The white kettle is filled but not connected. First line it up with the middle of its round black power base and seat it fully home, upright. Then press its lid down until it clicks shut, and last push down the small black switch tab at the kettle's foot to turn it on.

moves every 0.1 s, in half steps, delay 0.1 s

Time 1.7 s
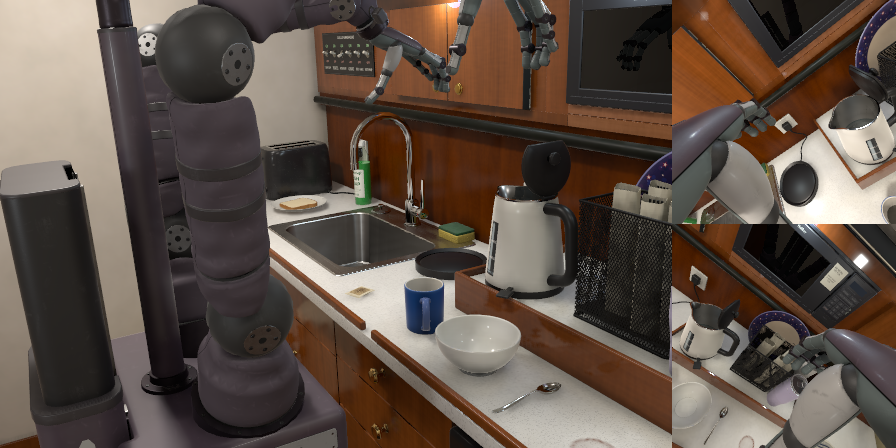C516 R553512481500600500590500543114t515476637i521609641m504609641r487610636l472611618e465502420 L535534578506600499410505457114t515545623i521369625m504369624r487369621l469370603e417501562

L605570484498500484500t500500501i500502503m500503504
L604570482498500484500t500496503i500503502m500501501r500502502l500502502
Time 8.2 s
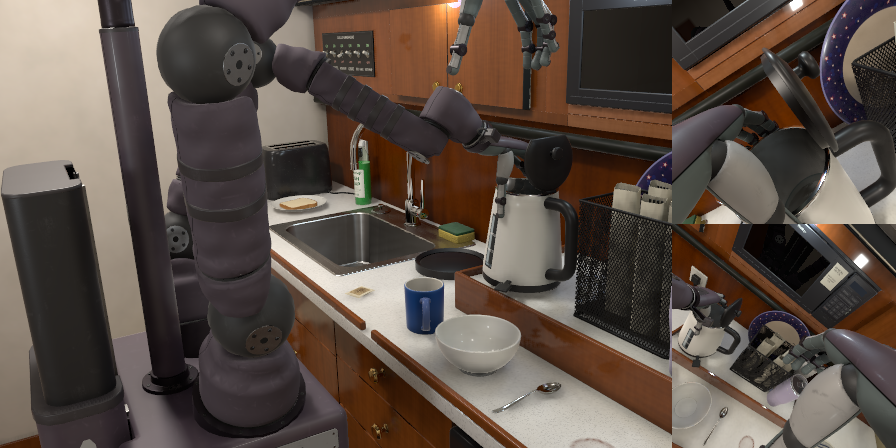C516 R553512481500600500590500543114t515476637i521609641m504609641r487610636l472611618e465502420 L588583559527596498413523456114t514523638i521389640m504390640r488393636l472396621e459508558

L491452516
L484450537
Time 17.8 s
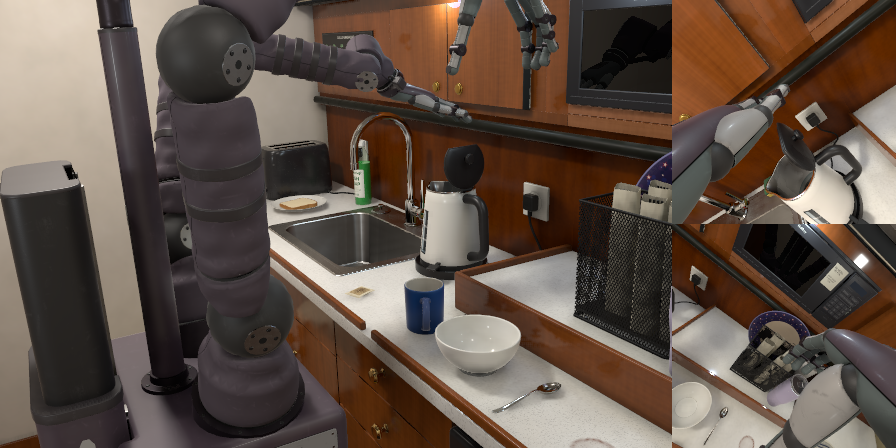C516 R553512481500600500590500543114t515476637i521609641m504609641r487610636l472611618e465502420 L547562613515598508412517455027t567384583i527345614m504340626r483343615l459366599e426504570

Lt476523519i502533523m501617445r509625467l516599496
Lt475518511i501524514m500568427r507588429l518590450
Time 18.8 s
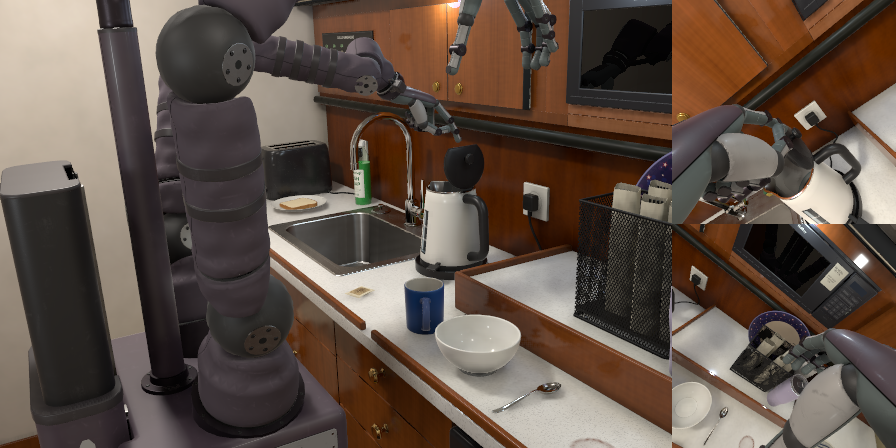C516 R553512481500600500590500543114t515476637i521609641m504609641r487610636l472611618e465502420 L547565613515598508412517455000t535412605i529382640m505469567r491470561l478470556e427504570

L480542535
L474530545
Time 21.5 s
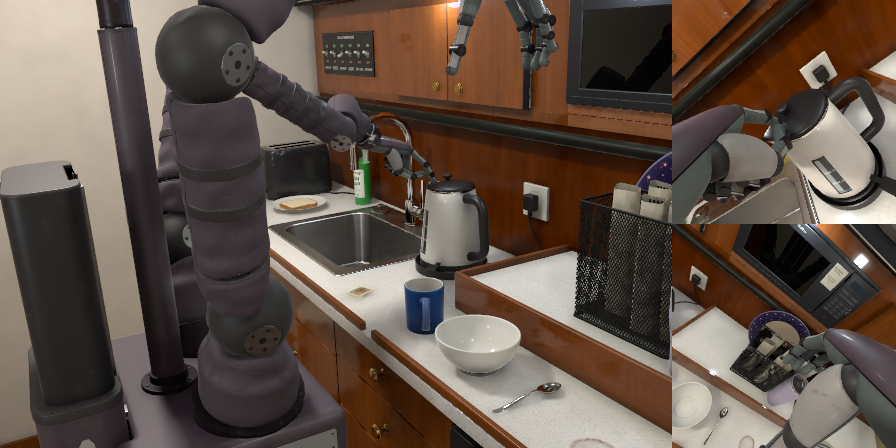C516 R553512481500600500590500543114t515476637i521609641m504609641r487610636l472611618e465502420 L535591634516598509413519454000t534411606i530385641m505469567r491470561l478470556e428507575

L491448435488504523500i499498499
L482464405484504532500i500494498
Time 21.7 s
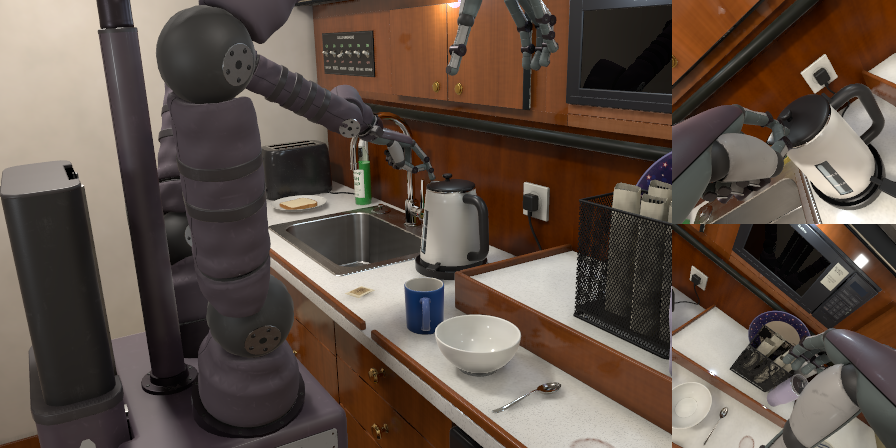C516 R553512481500600500590500543114t515476637i521609641m504609641r487610636l472611618e465502420 L536587633514599508412516455000t534411606i530389642m505469567r491470561l478470556e428507575

L476474389482504538500
L477500392482504538500
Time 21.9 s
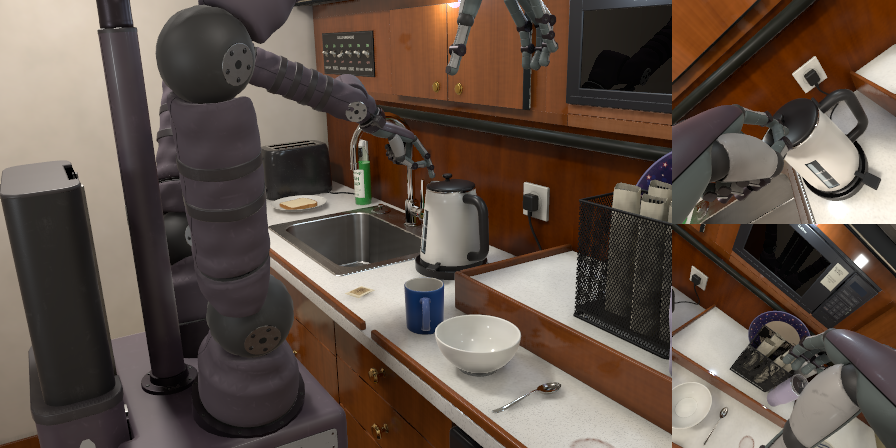C516 R553512481500600500590500543114t515476637i521609641m504609641r487610636l472611618e465502420 L534584626506600503411507455000t534411606i529385641m505469567r491470561l478470556e427506573

L480540409484504532500
L488582438488504523500
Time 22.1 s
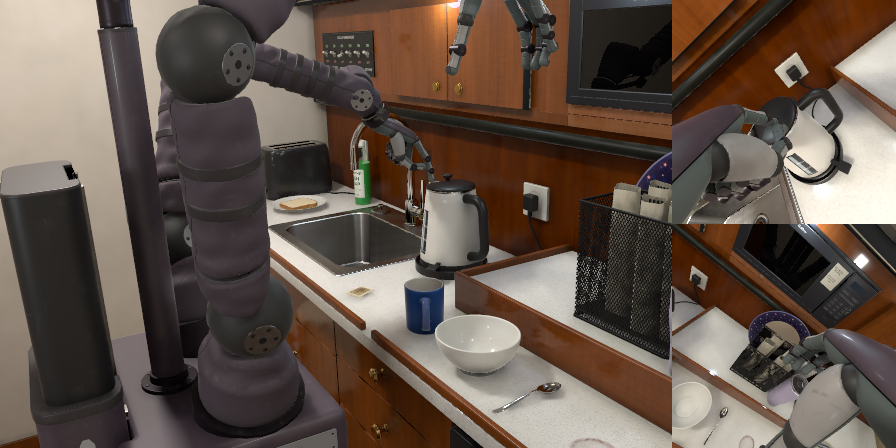C516 R553512481500600500590500543114t515476637i521609641m504609641r487610636l472611618e465502420 L532583616495600498410495456000t534411606i530383641m505469567r491470561l478470556e427505572

L494610469494502515500e531516529
L498624490
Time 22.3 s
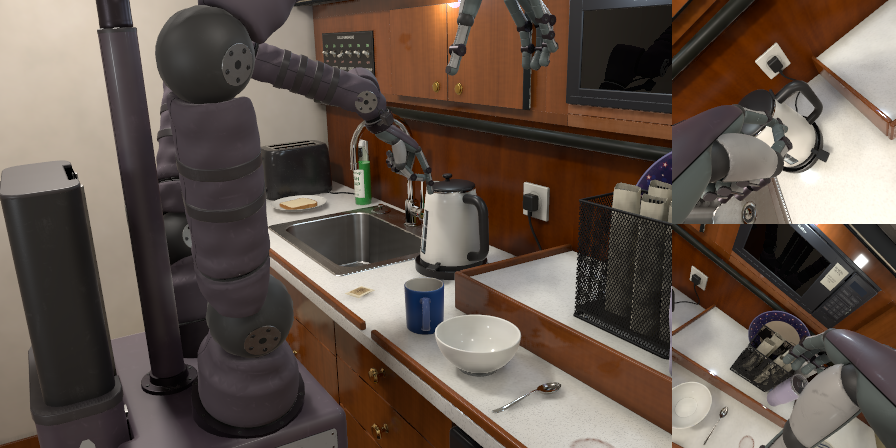C516 R553512481500600500590500543114t515476637i521609641m504609641r487610636l472611618e465502420 L530588609487599494410486458000t534411606i530383640m505469567r491470561l478470556e429506573

L500630500
L499626502
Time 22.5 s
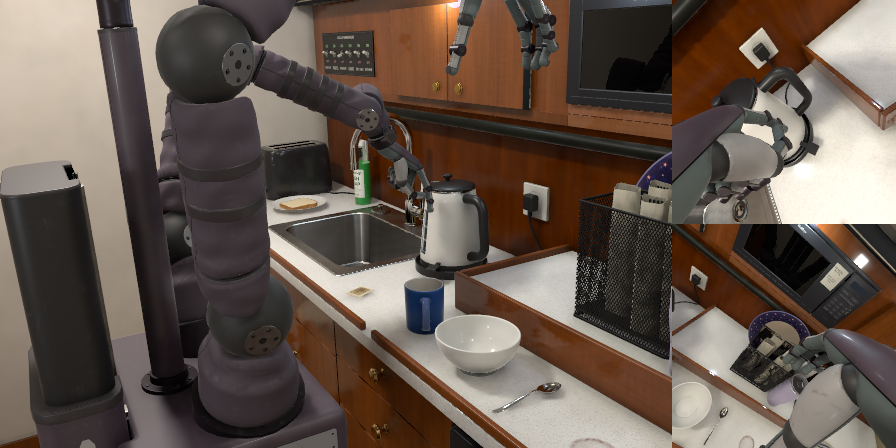C516 R553512481500600500590500543114t515476637i521609641m504609641r487610636l472611618e465502420 L530598608484598493411483458000t534411606i530383640m505469567r491470561l478470556e432507575

L499618502
L500600500
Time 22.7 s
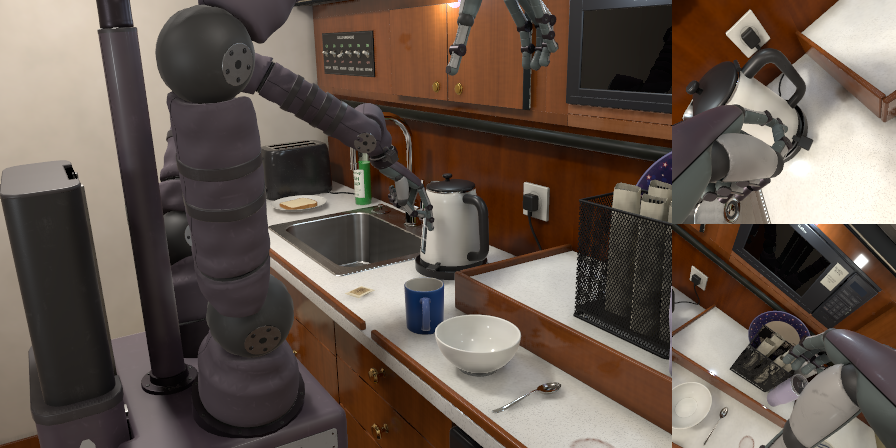C516 R553512481500600500590500543114t515476637i521609641m504609641r487610636l472611618e465502420 L530610609484598493411482458000t534411606i530383640m505469567r491470561l478470556e435509578

L498576499
L498548499
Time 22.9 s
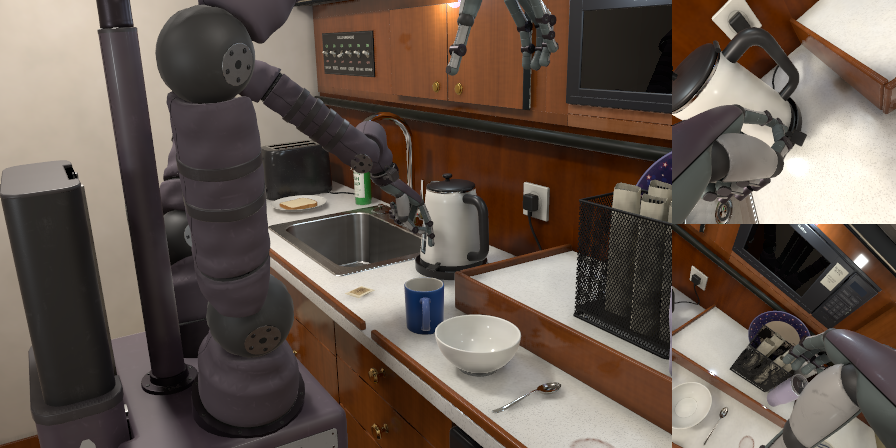C516 R553512481500600500590500543114t515476637i521609641m504609641r487610636l472611618e465502420 L530621609484598493411482458000t534411606i530383640m505469567r491470561l478470556e440512581

L496524498
hold
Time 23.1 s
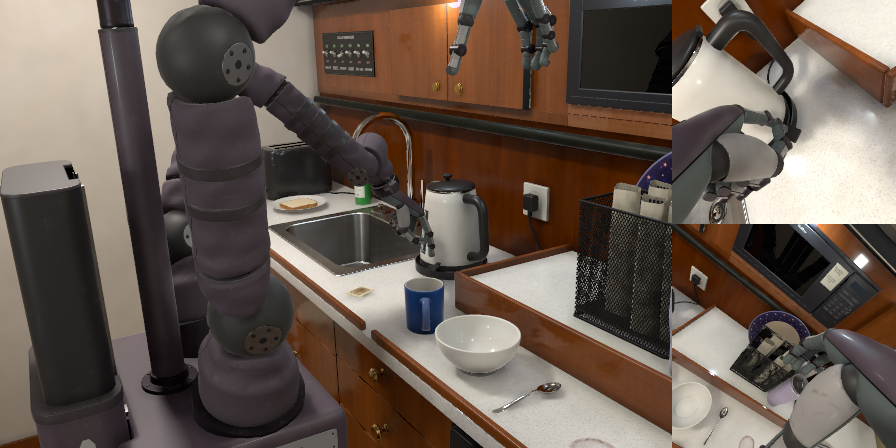C516 R553512481500600500590500543114t515476637i521609641m504609641r487610636l472611618e465502420 L530624609484598493411482458000t534411606i530383640m505469567r491470561l478470556e441512582

hold
hold
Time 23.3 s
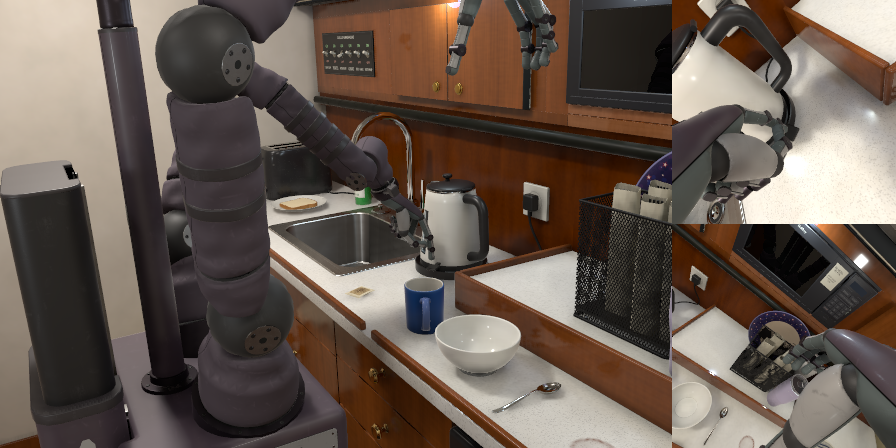C516 R553512481500600500590500543114t515476637i521609641m504609641r487610636l472611618e465502420 L530625609484598493411482458000t534411606i530383640m505469567r491470561l478470556e441512582

L500508500
L498518499
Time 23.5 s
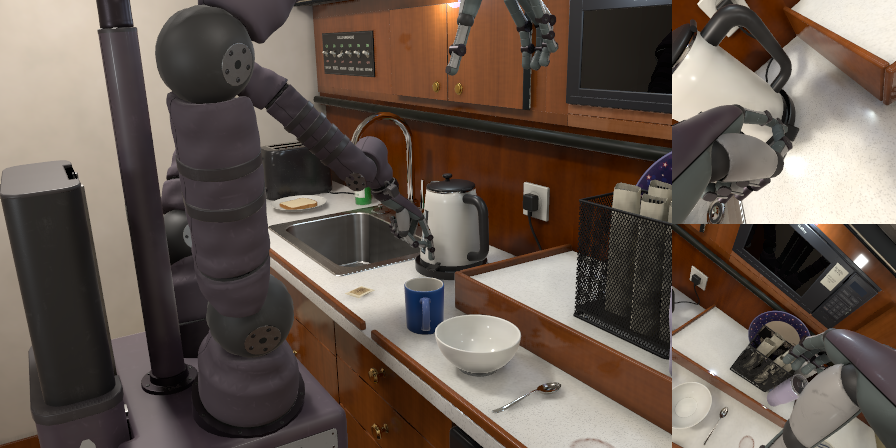C516 R553512481500600500590500543114t515476637i521609641m504609641r487610636l472611618e465502420 L530625609484598493411483458000t534411606i530383640m505469567r491470561l478470556e441512582

L498526499
L496526498
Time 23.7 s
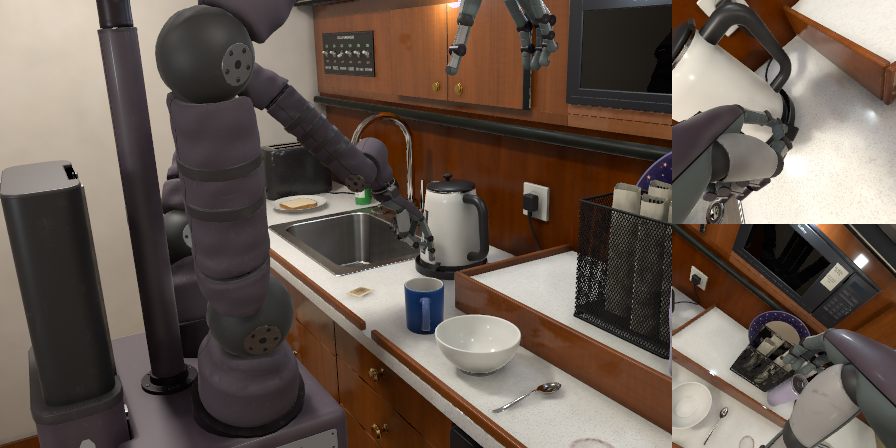C516 R553512481500600500590500543114t515476637i521609641m504609641r487610636l472611618e465502420 L530627609484598493411483458000t534411606i530383640m505469567r491470561l478470556e442513582

L498522499
L498520499
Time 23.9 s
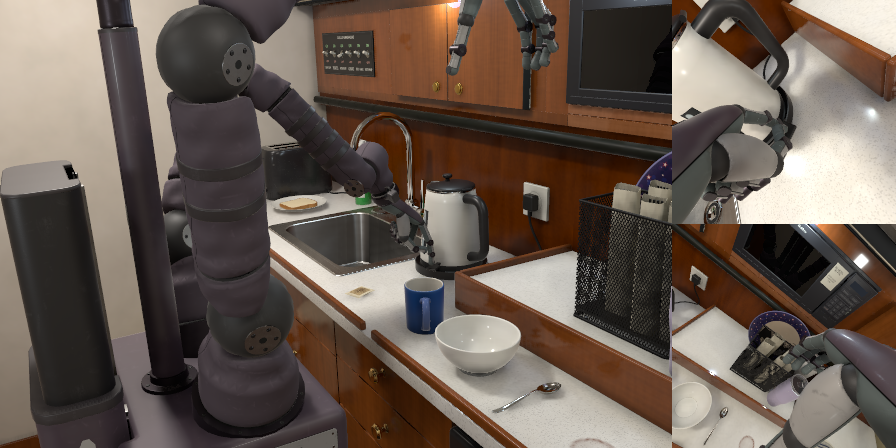C516 R553512481500600500590500543114t515476637i521609641m504609641r487610636l472611618e465502420 L530629609484598493411482458000t534411606i530383640m505469567r491470561l478470556e443513583

L498520499
L496524498
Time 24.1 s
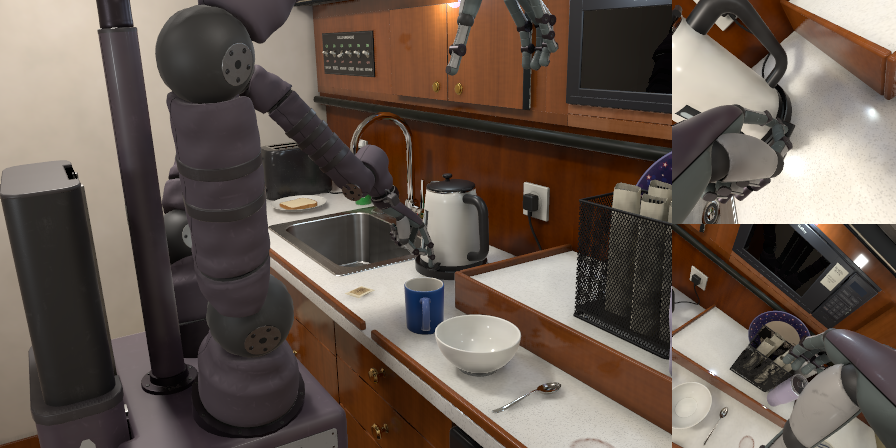C516 R553512481500600500590500543114t515476637i521609641m504609641r487610636l472611618e465502420 L530630609485599493411483458000t534411606i529383641m505469567r491470561l478470556e444514583

hold
L496510498
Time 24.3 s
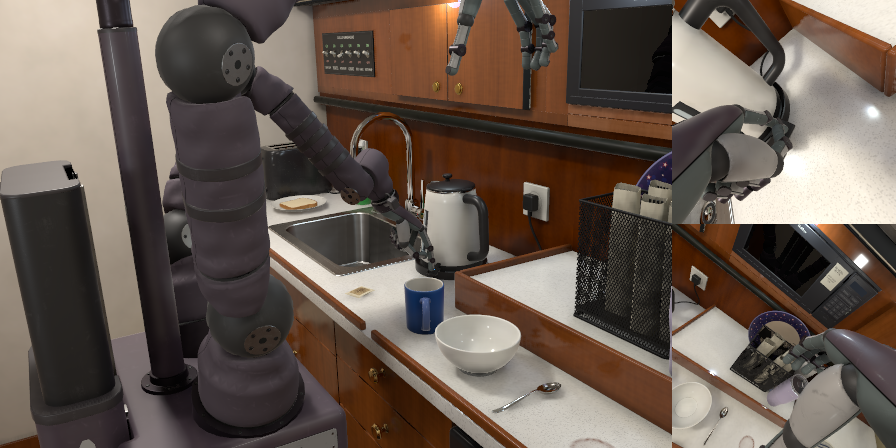C516 R553512481500600500590500543114t515476637i521609641m504609641r487610636l472611618e465502420 L530632609485599493411483458000t534411606i529384641m505469567r491470561l478470556e445514583

hold
Li500498499
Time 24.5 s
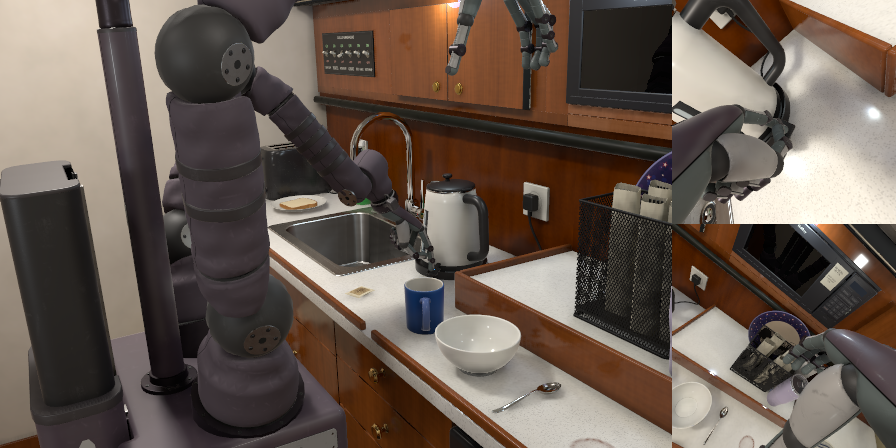C516 R552512481500600500590500543114t515476637i521609641m504609641r487610636l472611618e465502420 L530633609486599493411484458000t534411606i530384641m505469567r491470561l478470556e445514583

hold
hold
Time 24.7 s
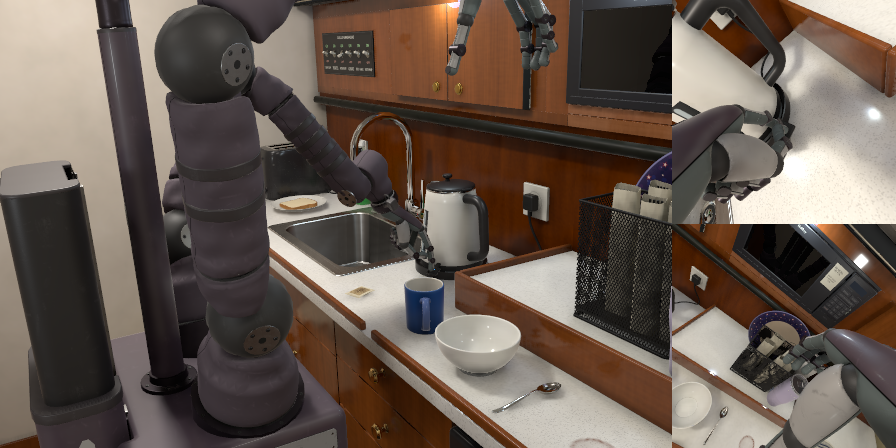C516 R552512481500600500590500543114t515476637i521609641m504609641r487610636l472611618e465502420 L530633609486599493411484458000t534411606i529384641m505469567r491470561l478470556e445514583

L496492498i500497499
L494474498
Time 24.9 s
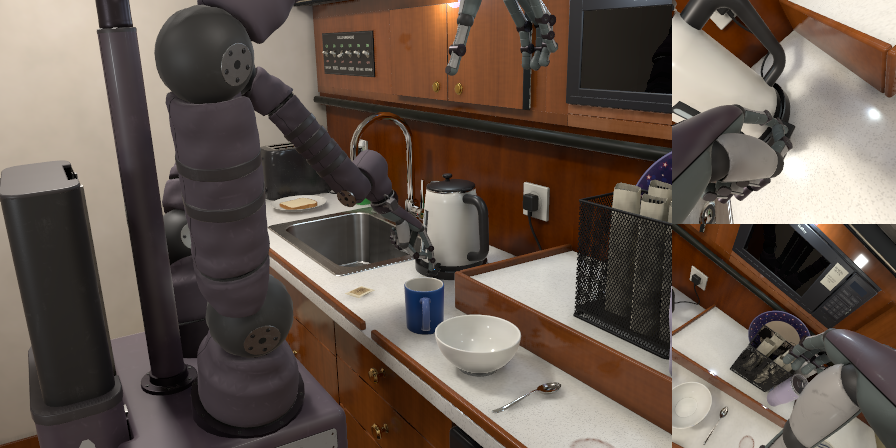C516 R552512481500600500590500543114t515476637i521609641m504609641r487610636l472611618e465502420 L530633609486599493411484458000t534411606i529384640m505469567r491470561l478470556e445514583

L493450497i500497499
L490428493i500501500
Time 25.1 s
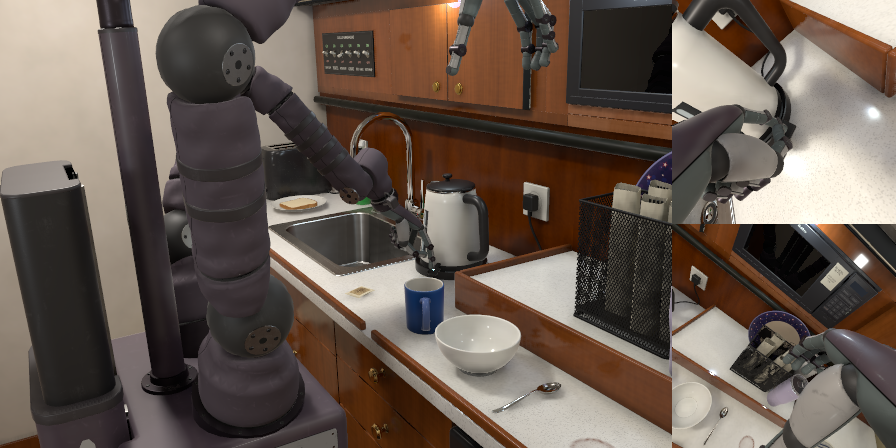C516 R553512481500600500590500543114t515476637i521609641m504609641r487610636l472611618e465502420 L530631609485599493411483458000t534411606i529381640m505469567r491470561l478470556e444514583

L481416489
L471410486
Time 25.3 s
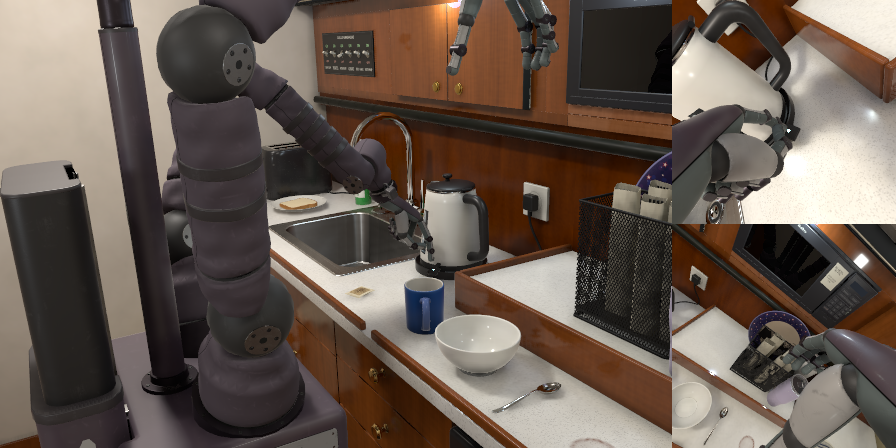C516 R553512481500600500590500543114t515476637i521609641m504609641r487610636l472611618e465502420 L529623608485599493411483458000t534411606i529382640m505469567r491470561l478470556e439511580

L460404481
L453400478
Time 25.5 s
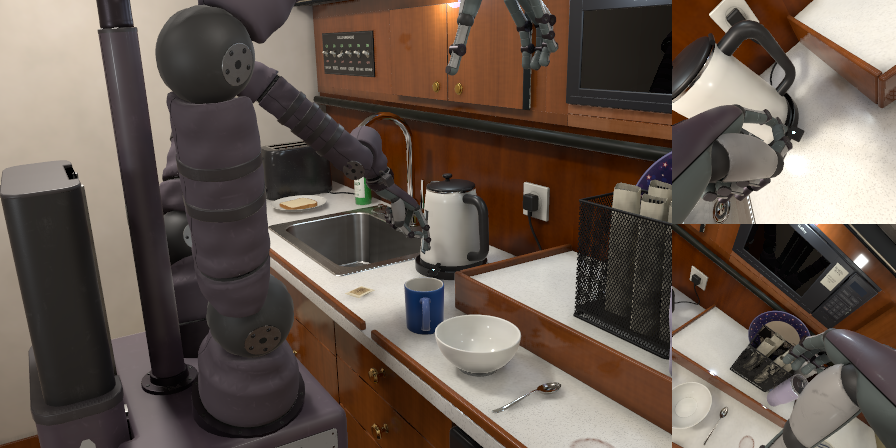C516 R553512481500600500590500543114t515476637i521609641m504609641r487610636l472611618e465502420 L526615607485599493411483458000t534411606i529383640m505469567r491470561l478470556e434508577

L450400474
L453408478
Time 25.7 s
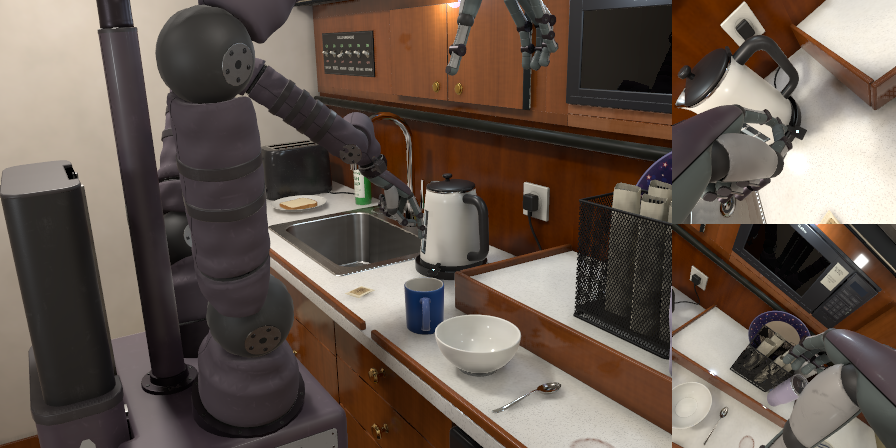C516 R553512481500600500590500543114t515476637i521609641m504609641r487610636l472611618e465502420 L522607605485599493411483458000t534411606i529383640m505469567r491470561l478470556e427506573

L462426482
L473446486
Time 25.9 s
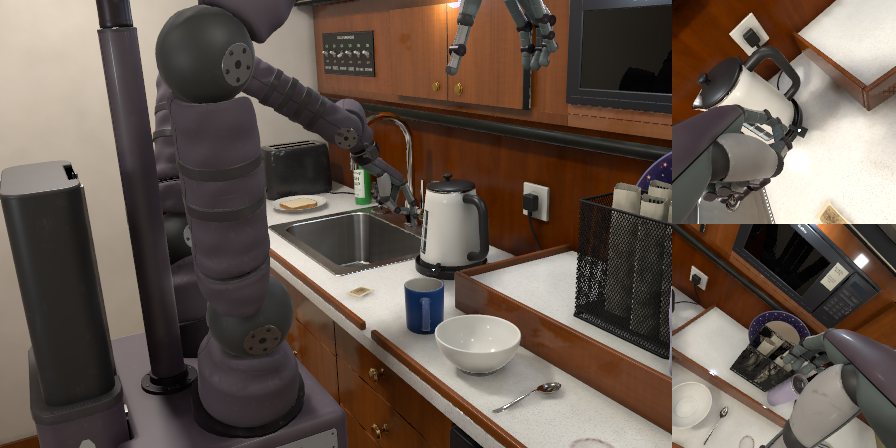C516 R553512481500600500590500543114t515476637i521609641m504609641r487610636l472611618e465502420 L519601604485599493411483458000t534411606i529383640m505469567r491470561l478470556e425505571

L484468491
hold
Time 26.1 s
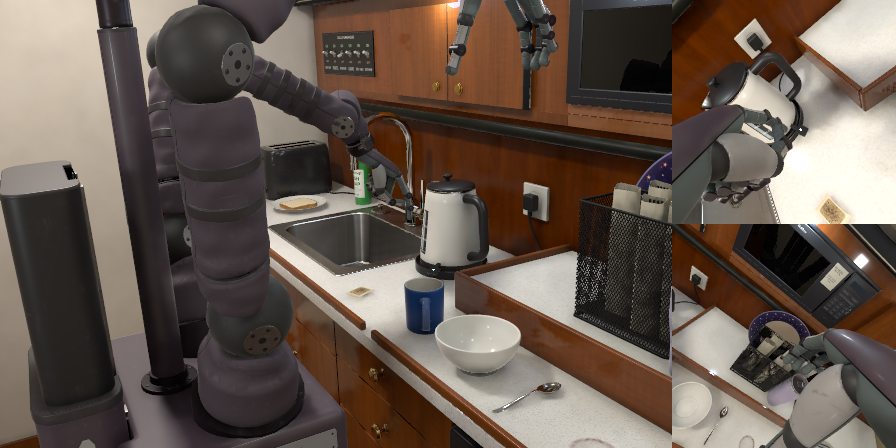C516 R553512481500600500590500543114t515476637i521609641m504609641r487610636l472611618e465502420 L517597602485599493411483458000t534411606i529383640m505469567r491470561l478470556e420503567

hold
hold
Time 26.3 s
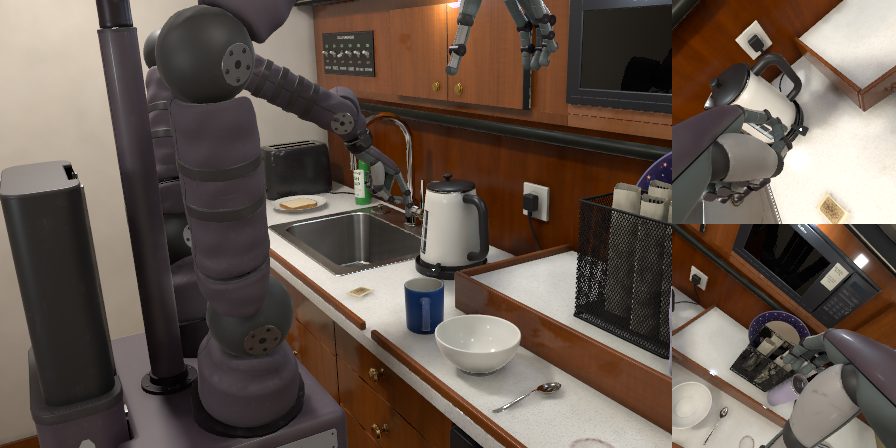C516 R553512481500600500590500543114t515476637i521609641m504609641r487610636l472611618e465502420 L516596602484599493411483458000t534411606i529383640m505469567r491470561l478470556e420503567

hold
hold
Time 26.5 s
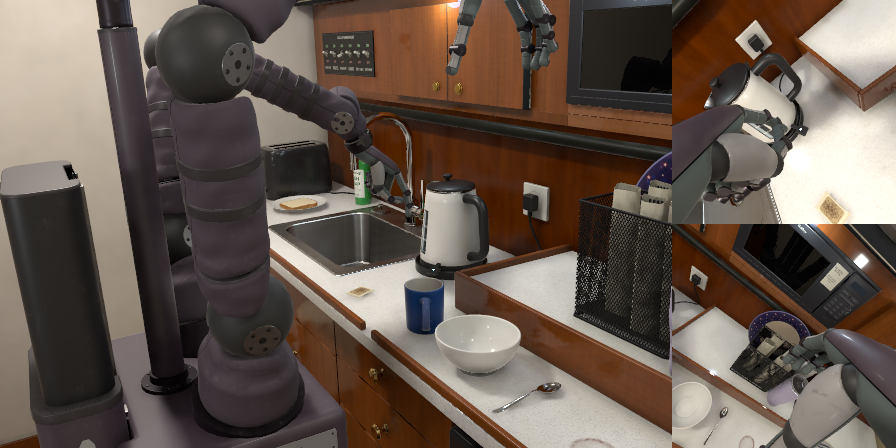C516 R553512481500600500590500543114t515476637i521609641m504609641r487610636l472611618e465502420 L516596602484598493411483458000t534411606i529383640m505469567r491470561l478470556e420503567

hold
hold
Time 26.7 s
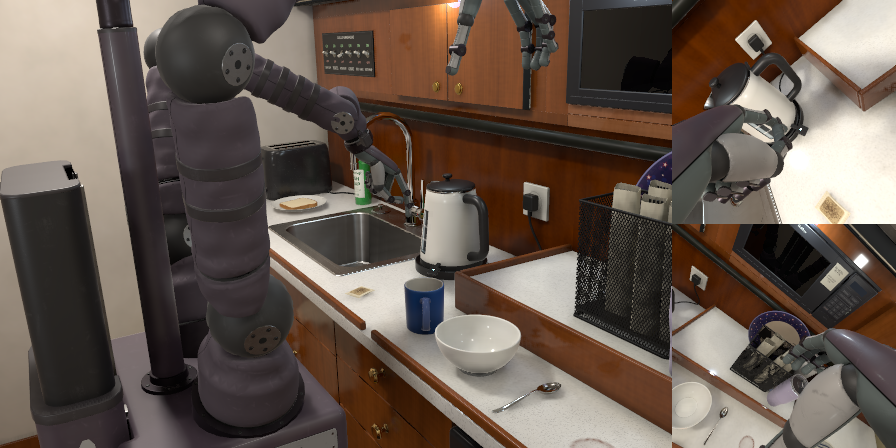C516 R553512481500600500590500543114t515476637i521609641m504609641r487610636l472611618e465502420 L516596602484598493411483458000t534411606i529383640m505469567r491470561l478470556e420503567

hold
hold
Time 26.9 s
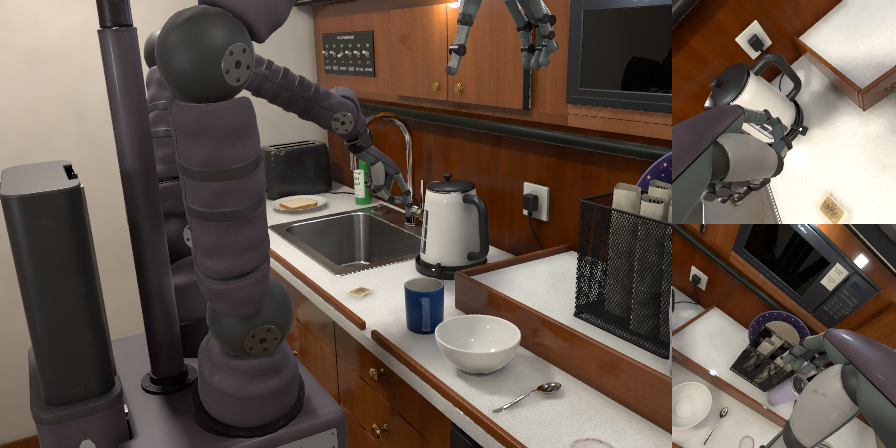C516 R553512481500600500590500543114t515476637i521609641m504609641r487610636l472611618e465502420 L516596602484598493411483458000t534411606i529383640m505469567r491470561l478470556e420503567

hold
hold
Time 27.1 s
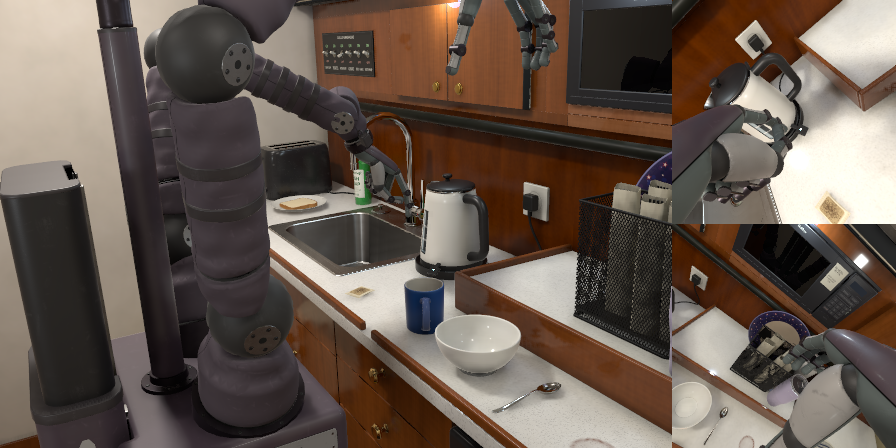C516 R553512481500600500590500543114t515476637i521609641m504609641r487610636l472611618e465502420 L516596602484598493411483458000t534411606i529383640m505469567r491470561l478470556e420503567

done
